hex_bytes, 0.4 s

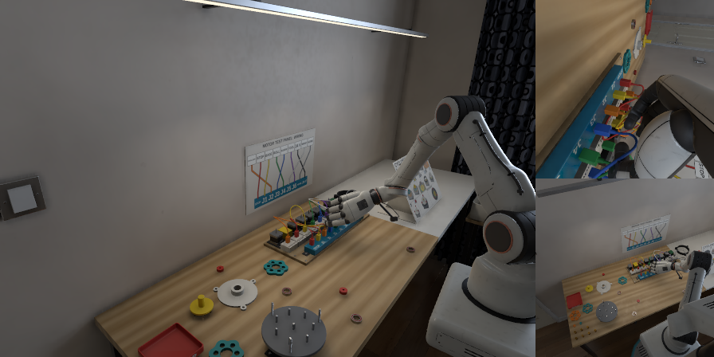R 262 630 1204, -62 55 56, -66 1 -75, 12, tips 25 43 154, 25 91 157, 9 62 105, -14 57 94, -31 56 85. Base. Camera 717, 0 35 94, 100 -1 0

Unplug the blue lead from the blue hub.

800800800800800800F6B7FF84180180E7C3802800800800800800800800800800800800800
